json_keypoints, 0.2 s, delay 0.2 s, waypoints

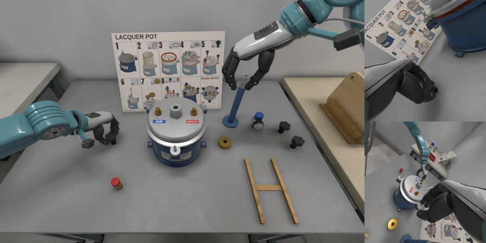R 502 -143 1033, 0 0 -100, 18 98 0, 18, tips 15 30 124, 21 63 125, 4 63 125. L 512 251 803, 0 0 -100, -94 34 0, 29, tips 15 -23 124, 21 -68 125, 4 -67 125. Base. Head 0 50. Camera 176 0 1282, 64 0 -77, 0 -100 0
{"right": {"points": [502.2, -143.2, 1152.5, 499.0, -161.7, 1032.5, 505.7, -124.7, 1032.5], "thumb": [14.7, 30.3, 124.2], "index": [20.6, 62.7, 125.4], "middle": [4.2, 63.2, 125.2]}, "left": {"points": [512.0, 251.4, 922.7, 488.8, 259.5, 802.7, 535.2, 242.9, 802.7], "thumb": [14.9, -23.3, 124.4], "index": [21.1, -68.1, 125.5], "middle": [4.0, -67.2, 125.3]}, "base": [0.0, 0.0, 0.000], "head": [-0.002, 0.873]}

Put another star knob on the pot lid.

{"right": {"thumb": [14.7, 30.2, 124.2], "index": [20.7, 62.6, 125.4], "middle": [4.2, 62.5, 124.9]}, "left": {"points": [511.9, 251.4, 936.7, 495.8, 257.0, 816.6, 528.1, 245.4, 816.7], "thumb": [17.1, -42.2, 119.3], "index": [20.9, -56.1, 122.5], "middle": [4.0, -62.1, 123.5]}, "head": [-0.002, 0.865]}
